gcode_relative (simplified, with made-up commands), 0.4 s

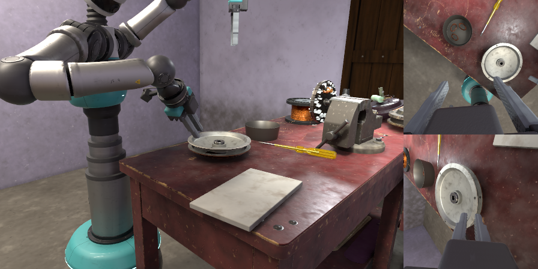R 346 -230 106, 33 59 -74, -34 -65 -67, 12. L 461 37 349, 0 0 -100, 0 -100 0, 80. Camera 382 -1015 313, -3 96 -27, 100 3 0

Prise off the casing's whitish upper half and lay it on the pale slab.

T1 G91 G1 X2.5 Y8.0 Z-20.9 A1.9 B-0.2 C-1.2 S12.4
